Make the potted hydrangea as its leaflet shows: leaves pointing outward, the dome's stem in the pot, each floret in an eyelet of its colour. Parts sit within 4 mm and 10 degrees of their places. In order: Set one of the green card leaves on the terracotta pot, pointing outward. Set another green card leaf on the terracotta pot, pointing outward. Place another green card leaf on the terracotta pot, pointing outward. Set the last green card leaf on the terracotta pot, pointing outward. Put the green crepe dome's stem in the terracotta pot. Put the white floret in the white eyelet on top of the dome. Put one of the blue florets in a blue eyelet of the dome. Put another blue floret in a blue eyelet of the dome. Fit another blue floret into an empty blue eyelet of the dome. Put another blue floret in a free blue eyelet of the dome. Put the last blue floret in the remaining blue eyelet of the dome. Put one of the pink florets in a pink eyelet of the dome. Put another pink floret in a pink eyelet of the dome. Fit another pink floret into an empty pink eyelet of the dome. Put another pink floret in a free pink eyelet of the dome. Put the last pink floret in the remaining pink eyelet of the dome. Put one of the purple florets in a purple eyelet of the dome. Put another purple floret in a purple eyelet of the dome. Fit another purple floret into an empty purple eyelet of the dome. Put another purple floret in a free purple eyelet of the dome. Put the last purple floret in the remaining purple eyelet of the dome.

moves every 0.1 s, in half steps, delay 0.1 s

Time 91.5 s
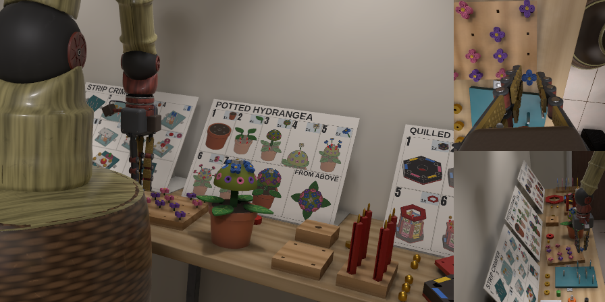C511 R457578544505600501469502405023e445420493

R558416450502488472500
R566420444500488470500
R570424444500488470500
R573428444500488470500
R577434443500488470500
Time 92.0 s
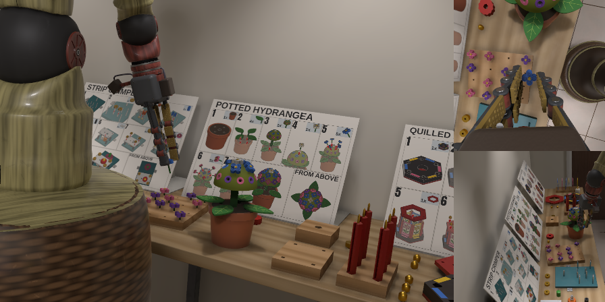C511 R474557531530595505481511402023e442408470

R581440441500488470500
R581454445499490471500
R576470452498492474500
R558494470499494481500
R535514487500496490500
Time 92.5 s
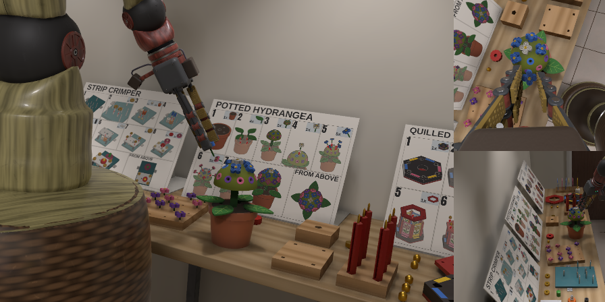C511 R495546518551586510494515401023e440404451

R515514497
R504504499
hold
hold
hold
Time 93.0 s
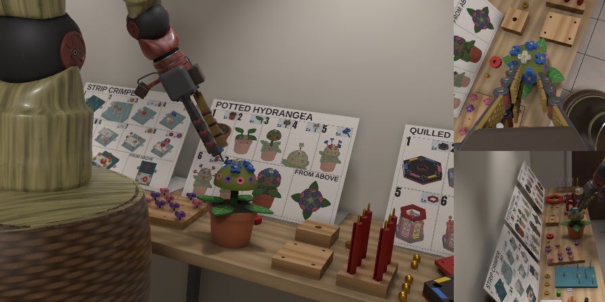C511 R498548518553584510495515401023e441406451

hold
R504504499499500498500
R507512500
R512518499
R514518499
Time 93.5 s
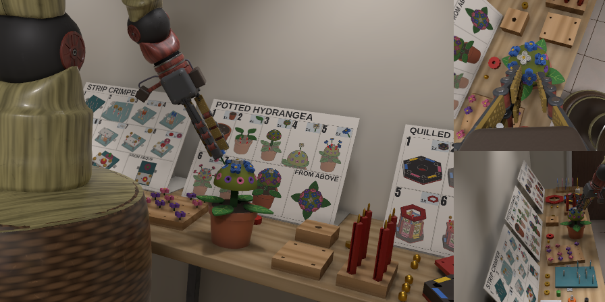C511 R499551518553584509495514401023e442407453

R514518499500502500500
R510518497
R506508498
R500500497
hold
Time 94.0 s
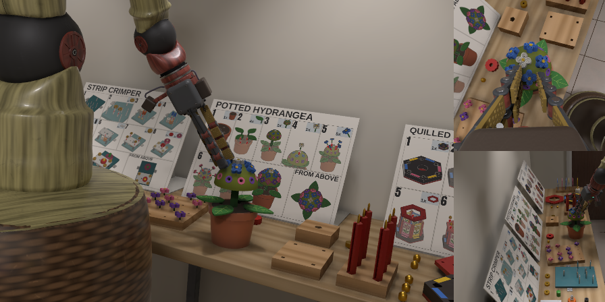C511 R502555519553584509494514401023e444410457

hold
hold
R500498497500500500506
hold
R500496497
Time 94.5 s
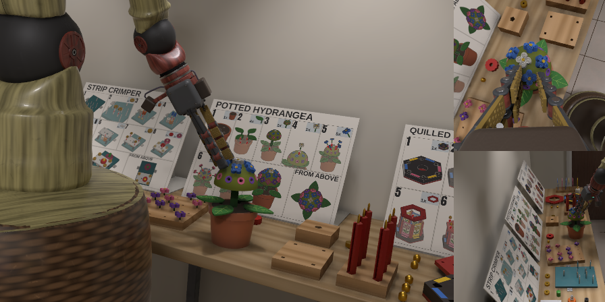C511 R502555518553584509495514401023e444410457

hold
hold
hold
R499496498500500500504
R492484499500500503500
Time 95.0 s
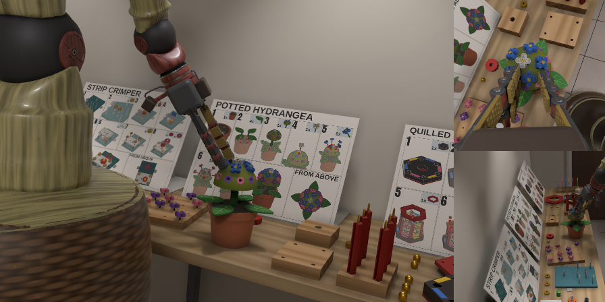C511 R502555519553584509495514401030e444410457

R482476503502502506500
R473484527501506512500
R470502557500508520500
R473526579497512527500
R479542587498512531500
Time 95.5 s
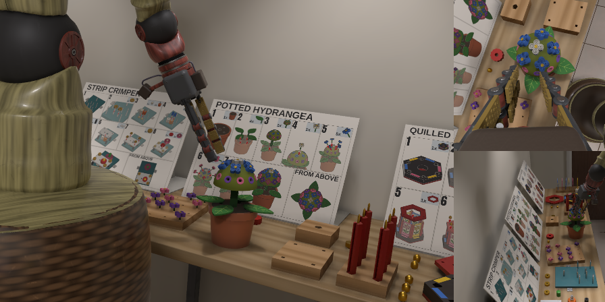C511 R496553527544590506489513401033e445408461

R484554586501512532500
R487556581502514530500
R491560576500514530500
R492564573500512530500
R493566565501512529500
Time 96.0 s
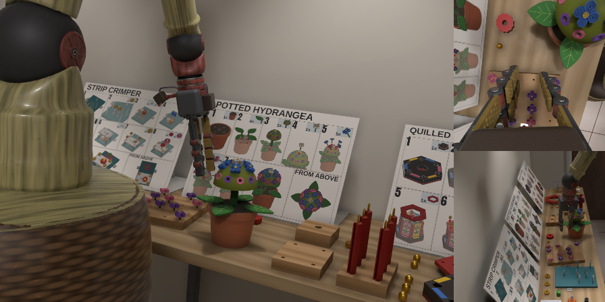C511 R492569550518598500474505404033e455417487

R495562554503510525500
R498550534503508518500
R499536516502506513500
R501516504
hold
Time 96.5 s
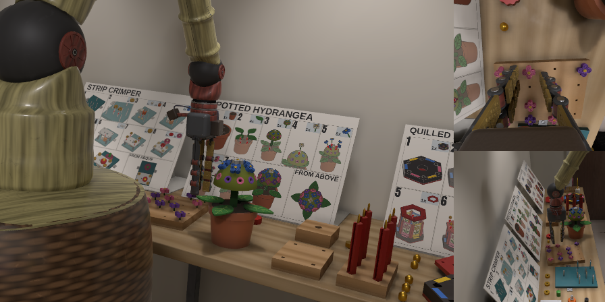C511 R491583561500600499466499406033e465430502

R500498497
hold
hold
hold
R499510498
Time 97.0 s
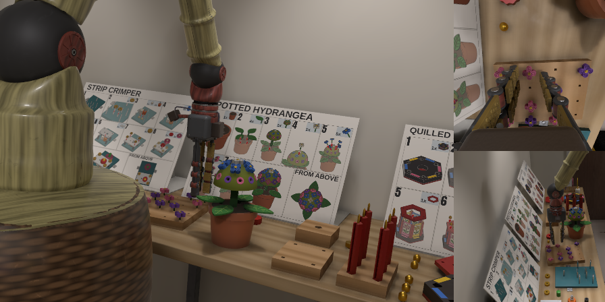C511 R491583561500600500466500406033e466431502

R499524498500498500500
R500528497
R500522497
R499510496
hold
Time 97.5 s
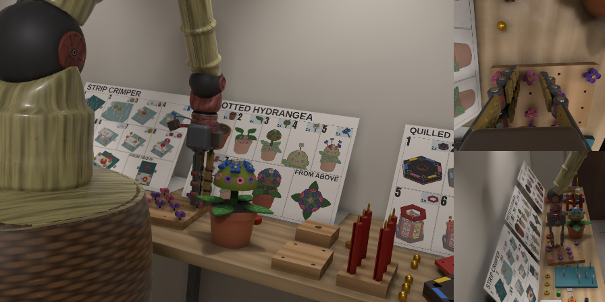C511 R491590561500600499467499406033e467434505

R499496498
R499498498501500502488
hold
R500496497
hold
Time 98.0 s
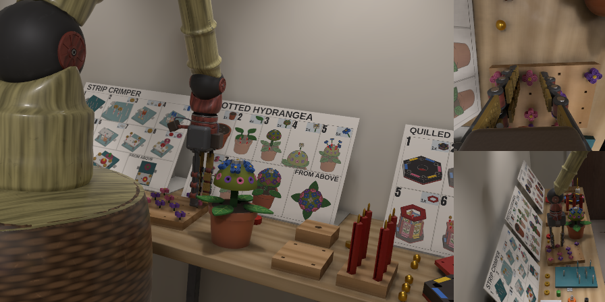C511 R491590561499600500467500406033e467435505

hold
hold
hold
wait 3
R500480497
R500462497502500499500
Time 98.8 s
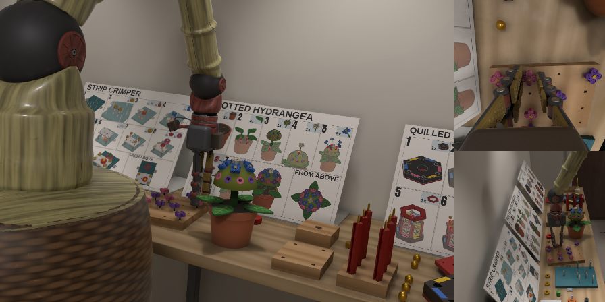C511 R491589561499600500467500406023e467434504

R502442493508504501500
R503430488516508508500
R510412473525512514500
R517400455532516516500
R523402436535518517500
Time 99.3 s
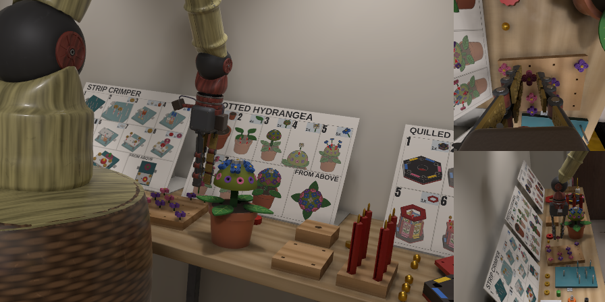C511 R493572557494599515460511409023e466419486

R525412422535518517500
R529426412536516518500
R533438406536516518500
R537450401535516517500
R536458397535518517500
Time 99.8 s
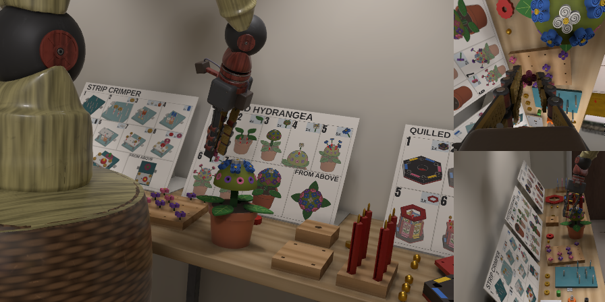C511 R500553537484588545445530422023e464411460

R538470393535518517500
R538482390535516517500
R538496390533516518500
R538512396533516518500
R532540415532516516500
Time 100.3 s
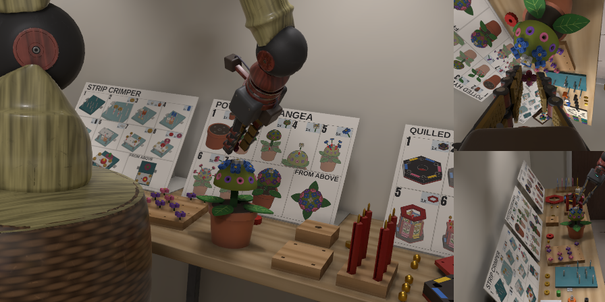C511 R510546509482565573428543445023e468413441

R522560439528514514500
R508556477520508510500
R498540507510504507500
R492520513
R492504506
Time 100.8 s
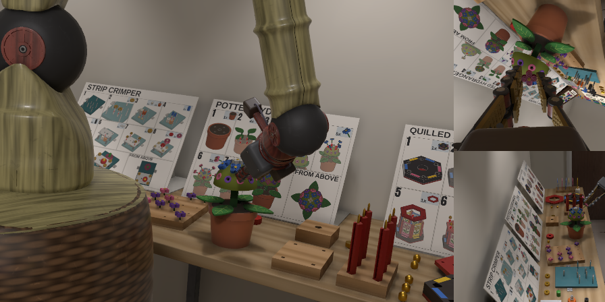C511 R516559497484545588418544463023e490430434

hold
hold
hold
hold
R497498502
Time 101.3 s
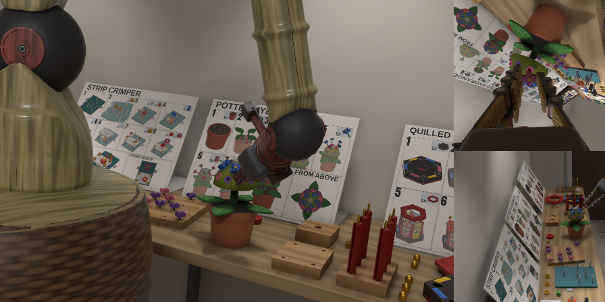C511 R516559497484545588418544462023e490430434

hold
R496498501502500499500
R497498500
hold
hold
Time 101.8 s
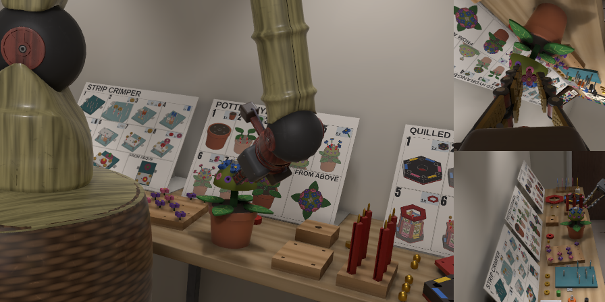C511 R515559498484545588419544463023e490430434

R496502505
R495508514502500499500
R494510519
R494510522
R491508521
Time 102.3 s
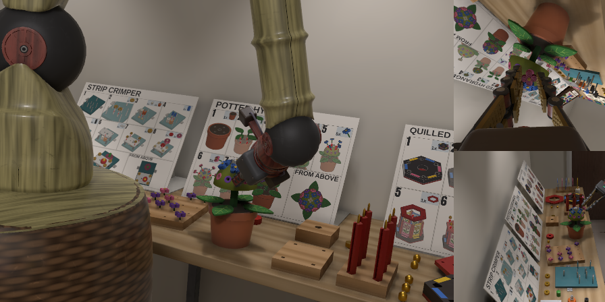C511 R515561501484544588419545463023e491432436

R493508520
hold
hold
hold
hold
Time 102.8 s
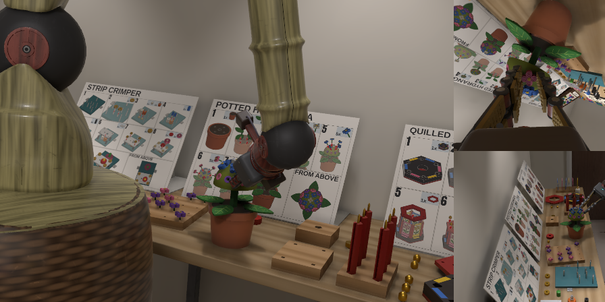C511 R514563504484544588419545463023e492433439

hold
R498498501
R498498501500500500506
hold
hold
hold
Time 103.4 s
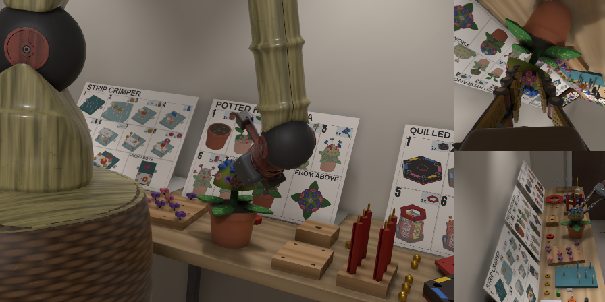C511 R514563504484544588419545463023e492433439

hold
hold
R499490496499498498504
R499478488496498498500
R498456494489496495500
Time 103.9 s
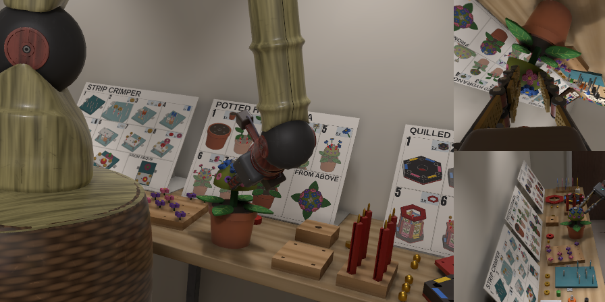C511 R514562504484545588419545462032e492433438

R493432510480490490500
R486426542473486487500
R479440573469486485500
R474466593468486486500
R473490602468484486500
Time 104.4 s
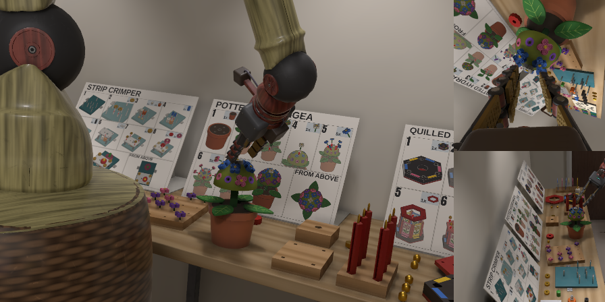C511 R512548511482562576427543447033e472416443

R474510603469484485500
R473522602468484484500
R472532597468484484500
R473538594469486485500
R473546592469486485500
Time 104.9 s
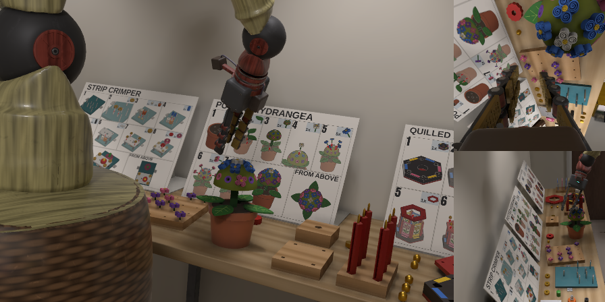C511 R505551540484585550442533426033e467412460

R475552588469484485500
R477560584469484485500
R478566578469486485500
R480570567469488485500
R485574553471488484500
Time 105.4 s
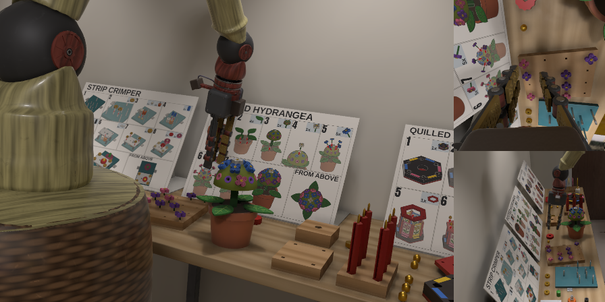C511 R498567564491597521457515411033e469421489

R490566534476488488500
R495550516484492492500
R500528503491496494500
R499510498498498497500
hold
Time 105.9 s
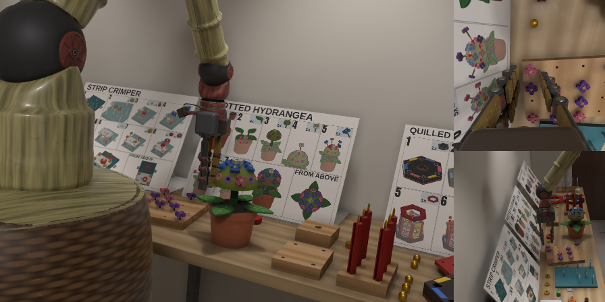C511 R495583574500600500466499406033e468436508

hold
hold
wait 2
R501496494
hold
R501494494
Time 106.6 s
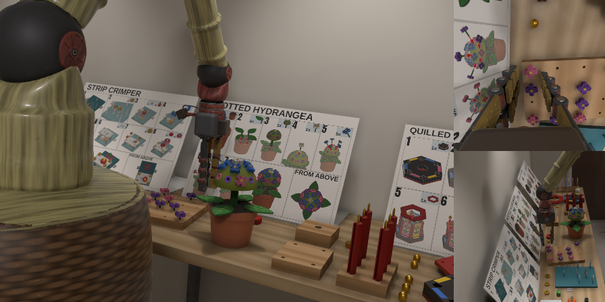C511 R495583574500600500466500406033e467436508

hold
hold
R499512496500498500500
R501524494
R501528494
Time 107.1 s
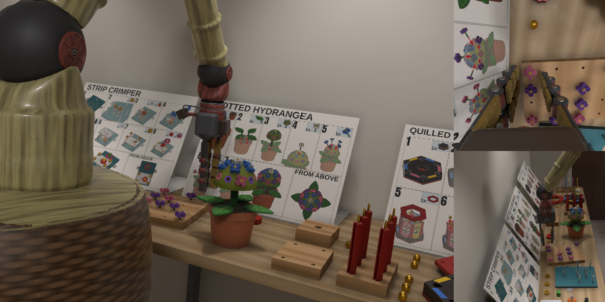C511 R496584573500600500466500406033e468436509

R500522497
hold
hold
R500496497
R500498497500500500488
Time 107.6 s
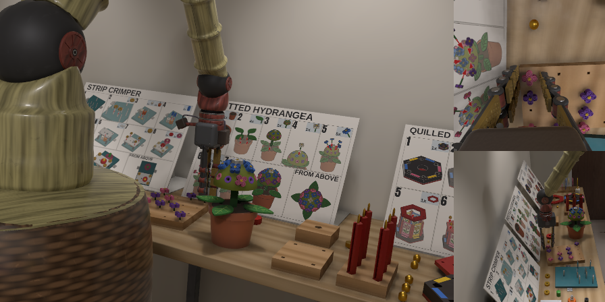C511 R496589573500600500467500406033e469440510

hold
hold
hold
hold
hold
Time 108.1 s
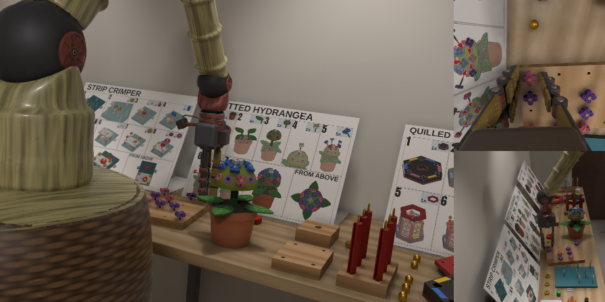C511 R496590573500600500467500406030e469440511

hold
hold
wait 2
R500480497
R499462496501500502500
R507448490501500509500
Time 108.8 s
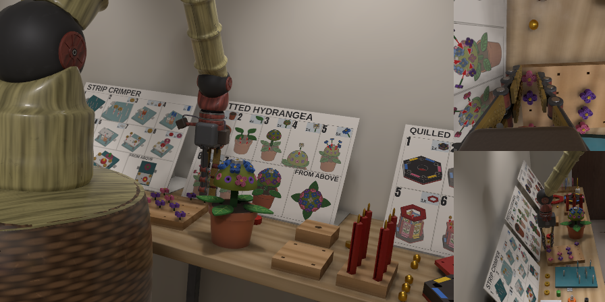C511 R496589573500600500467500406023e469439510

R516446478501500519500
R535444457502500530500
R552442439504502539500
R562444425505502544500
R565450420506502545500
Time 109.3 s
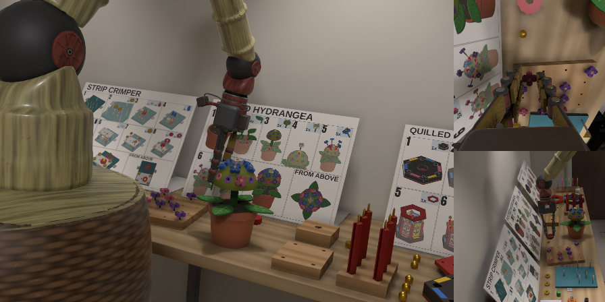C511 R503575565480598502467495406023e477433500

R566456417504502546500
R565460416504502546500
R565464413504502546500
R565466410504502546500
R564468408505502548500
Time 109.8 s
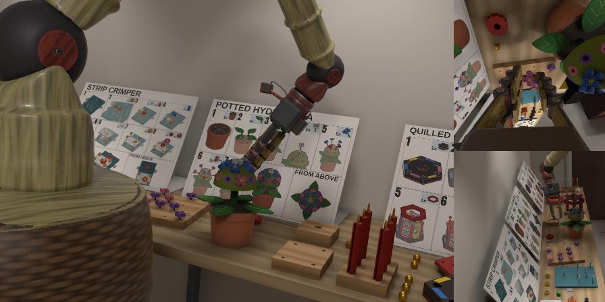C511 R521564543442581507469486406023e500438487

R560472406504502546500
R551480408503502545500
R540484416504500539500
R511496445503500528500
R487506472501500514500
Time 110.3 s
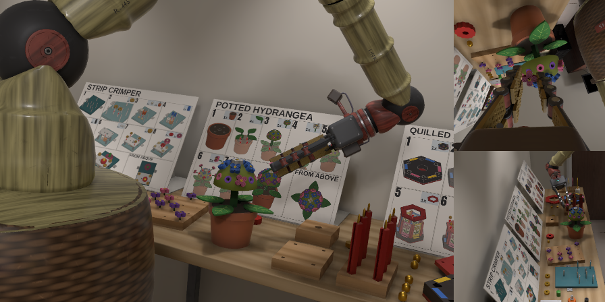C511 R536557520415552511474478406023e522454475

R480506493
R489502498500498503500
hold
hold
R493500498
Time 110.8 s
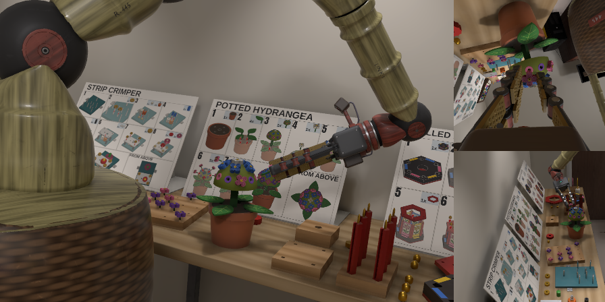C511 R534559517412546511476477406023e524458474

R486504498500502500500
R480506500
R481506501
R480506503
R480508503
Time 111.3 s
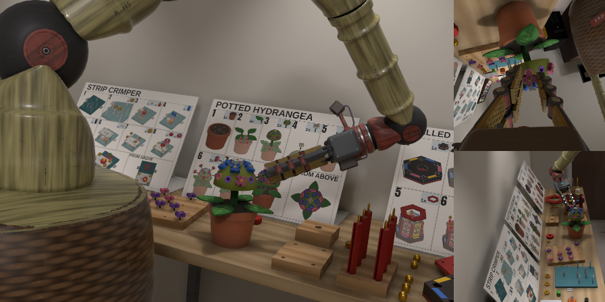C511 R531561517412545512476477406023e523457474

R480506503
R481504501
R487502499
hold
hold
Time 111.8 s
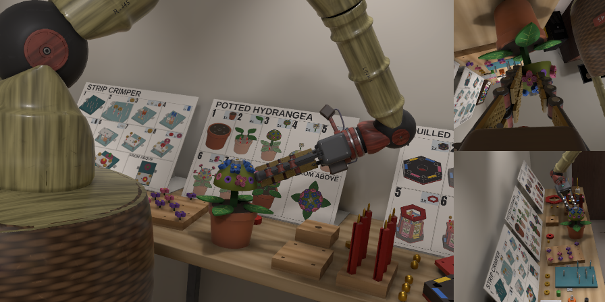C511 R527563517412545512476477406023e522456475

hold
hold
R497496500
R496496501
hold
hold
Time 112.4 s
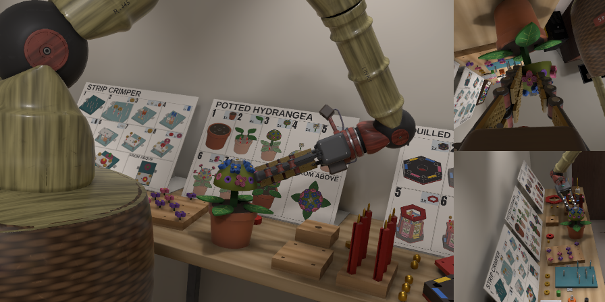C511 R527563518412545512476477406023e522456476

hold
R499498498502500499506
hold
hold
R497496500
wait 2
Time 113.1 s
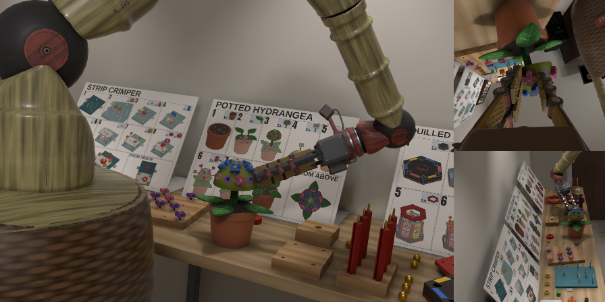C511 R527563517412546512475478406023e522456475

hold
hold
R503490498499500498504
R512478496498500494500
R509460506498500487500
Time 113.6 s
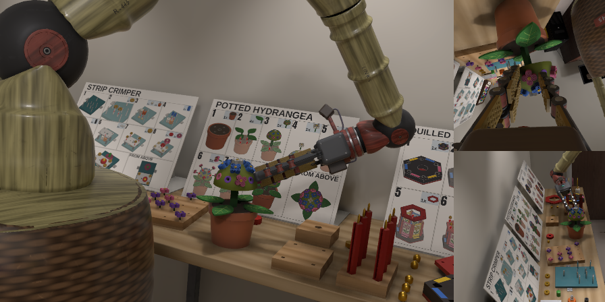C511 R527562517412546512475477406032e522456475

R495440524497498475500
R470440544494496465500
R443458561492498459500
R423482571493498456500
R420498573493496456500
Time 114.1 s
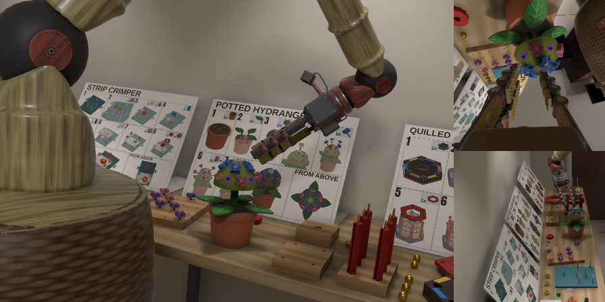C511 R523551526426567509471480406033e506436477

R422510570493498456500
R422518567494498458500
R422524562494498458500
R422530562494498458500
R422536560495498456500
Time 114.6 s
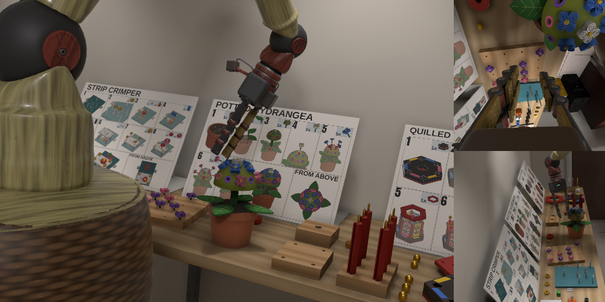C511 R499556547462593500466487407033e475421486

R425540557495498456500
R427548553494498458500
R431556551494498458500
R439564545495498459500
R450568537496498461500
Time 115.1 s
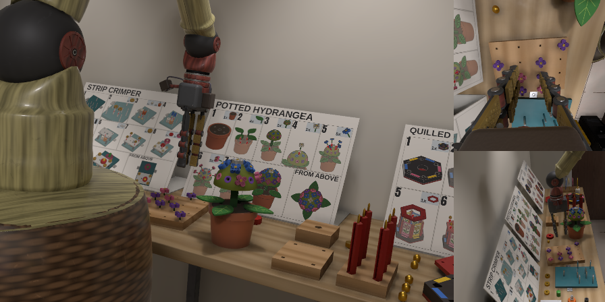C511 R481568562498600494465494407033e458423497

R467564522496498468500
R483550510498498477500
R496528501499498486500
R499510496
hold
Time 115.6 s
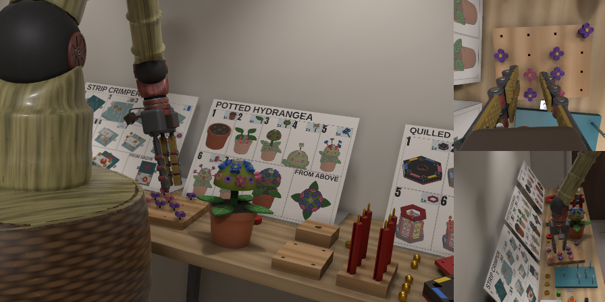C511 R472583568524597491466500406033e446433510

hold
hold
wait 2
R502496496
hold
hold
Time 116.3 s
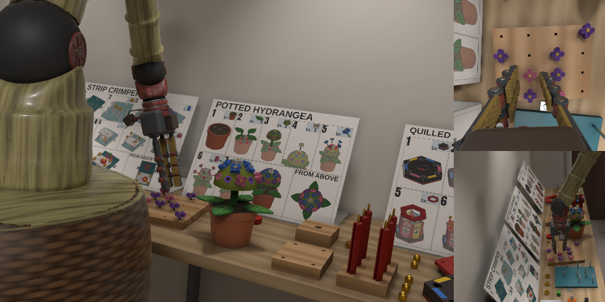C511 R472583568524597492466500406033e446433510

hold
R499510496
R498524497
R498530497
R499524496
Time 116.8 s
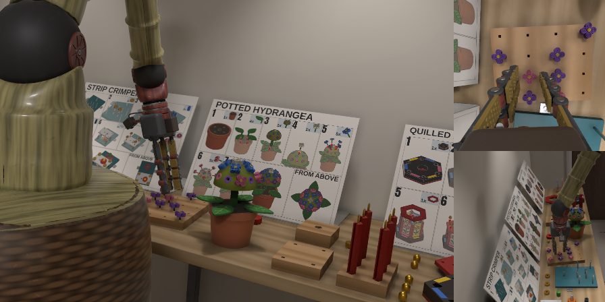C511 R472586568524597492466500406033e446435511

R499512496
R500500497500498500500
hold
R500496497500500500488
hold
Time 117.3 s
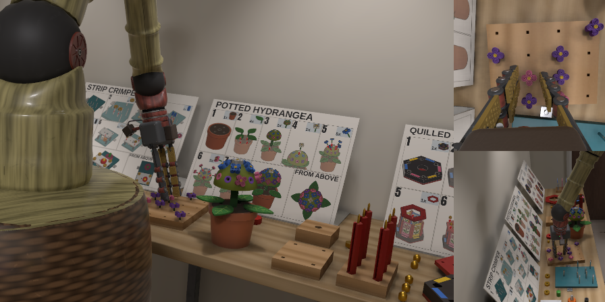C511 R472590568524597491467500406033e446437513

hold
hold
hold
hold
hold
hold
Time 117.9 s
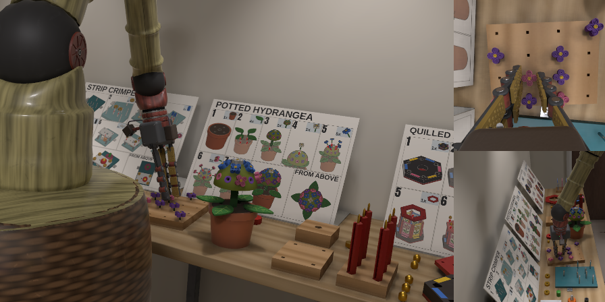C511 R472590568524597491467500406023e446438513

R499480498
R500466497
R505452496498492507500
R514448492491484514500
R537442486484474526500
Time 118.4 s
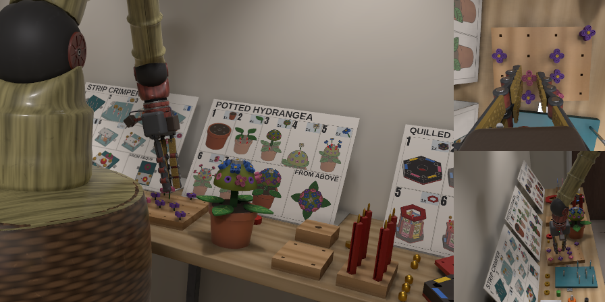C511 R473583567522597491471497404023e447434510

R558440477479464535500
R573440471478458541500
R578446468476454545500
R578450465476454545500
R580454464475454543500
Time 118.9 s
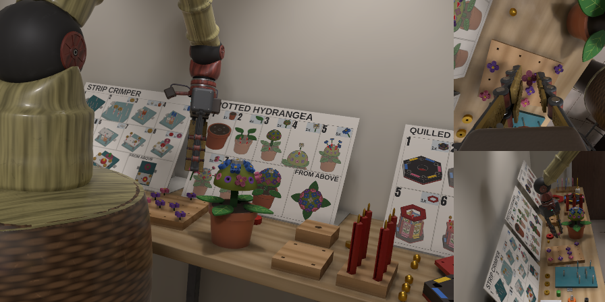C511 R490568561494596474511475404023e463431506

R582458460474454542500
R583462457474454542500
R580466454475454543500
R578470450476454542500
R568478448476458538500
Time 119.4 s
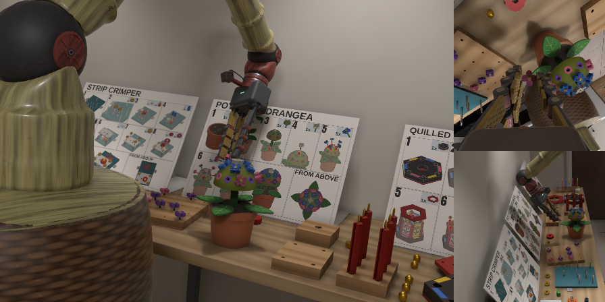C511 R512558551475581447560470426023e481443511

R553486447479462533500
R526498451484474522500
R502506462491486511500
R495506476
hold
